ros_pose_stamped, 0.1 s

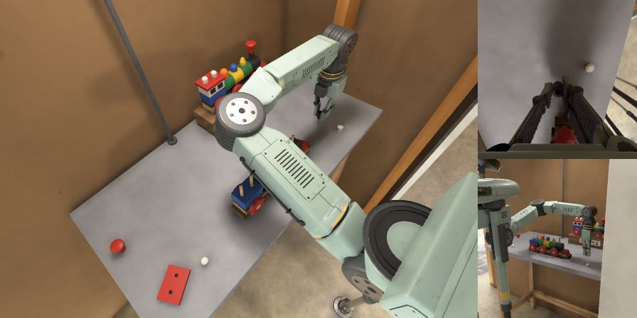R 567 -370 62, 0 0 -100, -100 -1 0, 17. Base. Camera 303 227 667, 46 -38 -81, -72 -69 -9
pose: {position: {x: 0.5674, y: -0.3700, z: 0.0620}, orientation: {x: 0.709, y: -0.705, z: 0.003, w: 0.000}}
gripper: {position: 0.0174}
base: {forward: 0.0000, left: 0.0000, turn_left: 0.000}

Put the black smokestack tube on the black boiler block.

pose: {position: {x: 0.5622, y: -0.3206, z: 0.0967}, orientation: {x: 0.709, y: -0.705, z: -0.001, w: 0.000}}
gripper: {position: 0.0089}
base: {forward: -0.0001, left: 0.0002, turn_left: 0.000}
